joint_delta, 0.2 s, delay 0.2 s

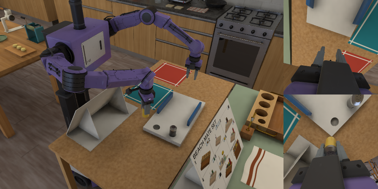R joints 102 32 68 96 -55 -88 39, 507 -106 952, 0 0 -100, 73 -68 0, 37. L joints 118 7 -2 59 17 -69 -74, 635 315 954, 0 0 -100, -100 -4 0, 40. Torso joints 788. Base. Camera 874 -888 1724, -35 71 -61, 89 45 0

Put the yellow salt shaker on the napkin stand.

R504502499508499500505490 L508500499513498508496500 B480500519
